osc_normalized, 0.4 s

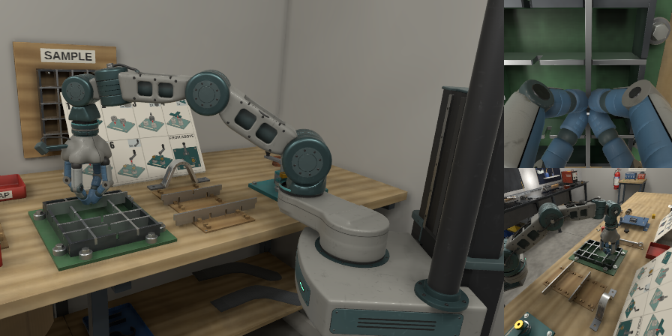R 676 -161 53, 0 -1 -100, -16 -99 1, 5, tips 0 -12 156, 12 0 156, 0 12 156, -12 0 156. Base. Camera 314 793 440, -3 -96 -29, -100 2 6

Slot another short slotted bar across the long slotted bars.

[0.004, 0.000, -0.063, 0.000, 0.000, 0.000, 1.00, 0.000, 0.000, 0.000, 0.000, 0.000, 0.000, 0.000, 0.000, 0.000, 0.000, 0.000, 0.000, 0.000, 0.000, 0.000]
